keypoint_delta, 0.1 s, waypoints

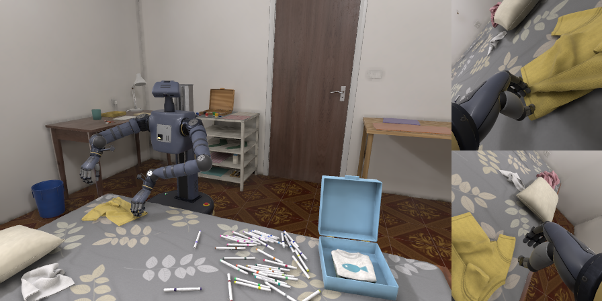R -744 594 1457, 1 100 3, -30 3 -95, 31, tips 15 24 124, 21 70 125, 4 70 125, -12 71 121, -28 73 109. L -489 768 1408, 0 100 0, 57 0 82, 27, tips 15 -26 124, 21 -68 125, 4 -68 125, -12 -68 121, -28 -71 109. Base. Camera 791, 0 28 96, 100 0 0

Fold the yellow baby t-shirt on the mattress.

R500501500499499496501499504t500501500i500501500m500500499r500501500l500501500 L500502500497500496503500504t500500500i500500500m500500500r500499500l500500500 B500500500
